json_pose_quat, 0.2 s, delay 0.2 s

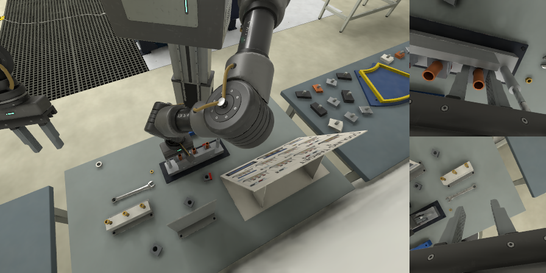R 516 -198 340, 31 14 -94, 41 -91 0, 42. L 360 72 69, 0 0 -100, 62 -78 0, 27. Base. Camera 649 246 741, -52 -13 -85, -22 97 -1
{"right": {"position": [0.516, -0.198, 0.340], "rotation": [0.037, -0.963, -0.204, -0.170], "gripper": 0.042}, "left": {"position": [0.360, 0.072, 0.069], "rotation": [0.000, 0.944, 0.330, 0.001], "gripper": 0.027}, "base": [0.000, 0.000, 0.000]}

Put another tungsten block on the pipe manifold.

{"left": {"gripper": 0.041}}
